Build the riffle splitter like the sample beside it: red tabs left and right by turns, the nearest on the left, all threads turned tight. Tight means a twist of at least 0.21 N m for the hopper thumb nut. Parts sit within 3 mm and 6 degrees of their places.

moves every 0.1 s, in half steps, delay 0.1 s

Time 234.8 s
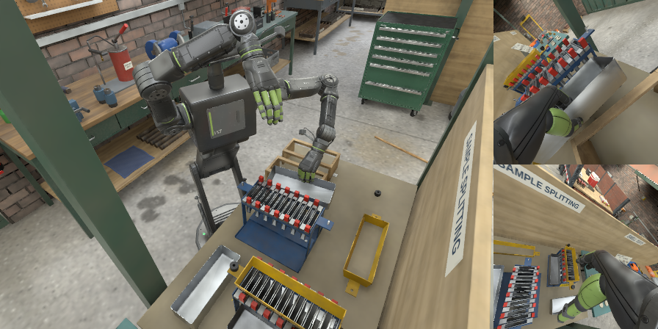C542 R513602419500600500544500410096t515488623i521606624m504606625r487607622l472604602e432584433 L557722467497600495567506574000t516460624i521445626m504448625r487451622l472450609e592655556

L473554462500508498500
L476554468
L481550477498502500500e496536468
L488538488
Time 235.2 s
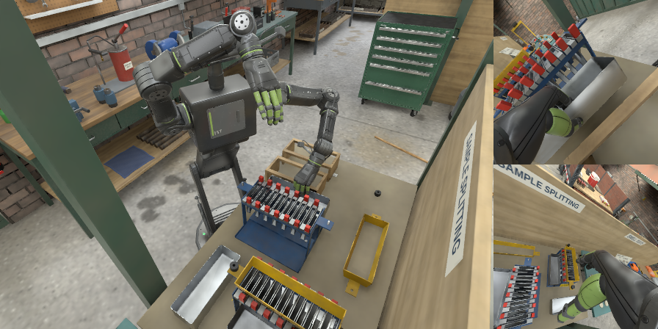C542 R514602418500600501544500410096t515488623i521606624m504606625r487607622l472604602e432584433 L553734460497600496573505569000t515460624i521445626m504448625r487451622l472450609e592668546

L493524497
L496514501
L498506500
L498500500
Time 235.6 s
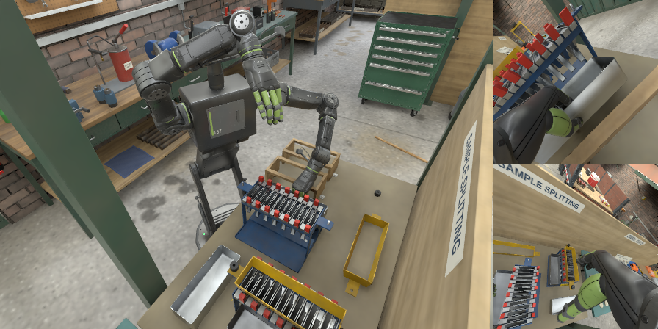C542 R514602419500600500544500410096t515488623i521606624m504606625r487607622l472604602e432584433 L551741458497600495573506568000t515460624i521445626m504448625r487451622l472450609e591671544

hold
L496496501
hold
L496498501
L493506495
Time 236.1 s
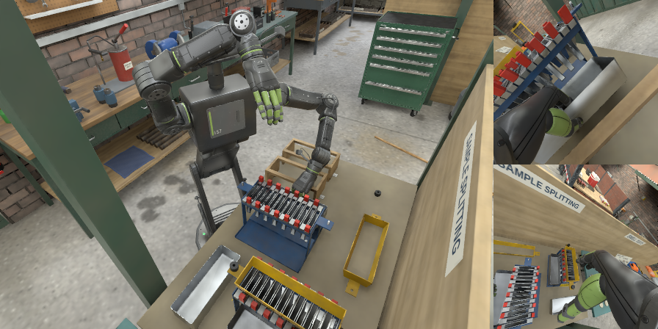C542 R514602419500600500544500410096t515488623i521606624m504606625r487607622l472604602e432584433 L551742458497600495573506568000t515460624i521445626m504448625r487451622l472450609e591672543

L488514490
L487518486
L487520484
L487520484
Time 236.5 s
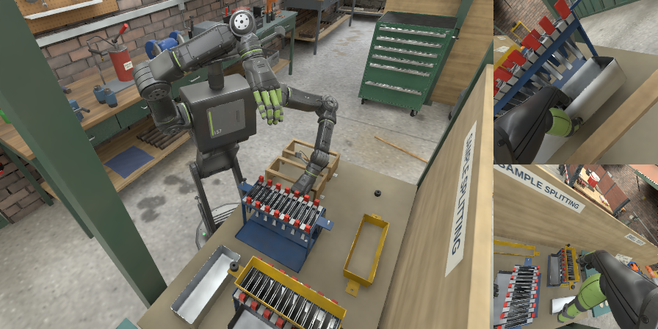C542 R514602419500600500544500410096t515488623i521606624m504606625r487607622l472604602e432584433 L550745456497600495573506568000t515460624i521445626m504448625r487451622l473450609e591675541

L487518484
L484512483
L484506483
L489502486
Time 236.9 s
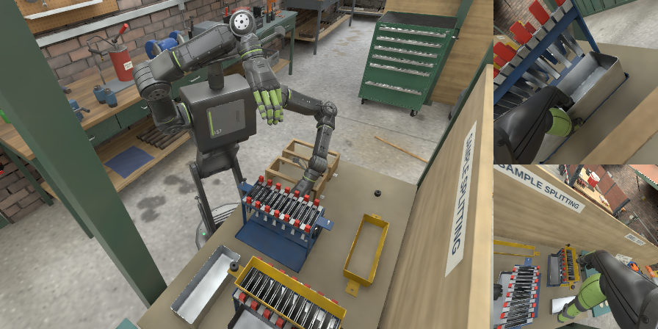C542 R514602419500600500544500410096t515488623i521606624m504606625r487607622l472604602e432584433 L547749452496600495573506568000t515460624i521446625m504448625r488452621l473450609e589679537

L492500491t498488495m500502499
L495498497
hold
hold
